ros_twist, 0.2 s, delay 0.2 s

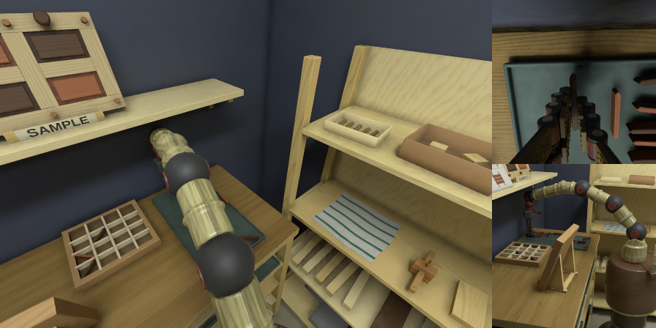R 694 -418 57, -1 0 -100, -34 -94 0, 7. Base. Camera 21 109 771, 38 -71 -59, -88 -48 0

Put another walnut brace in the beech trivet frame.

twist: {linear: {x: -0.096, y: 0.113, z: 0.041}, angular: {x: -0.01, y: -0.05, z: 0.17}}
gripper: {position: 0.000}
cmd_vel: {linear: {x: 0.000, y: 0.000}, angular: {z: 0.00}}
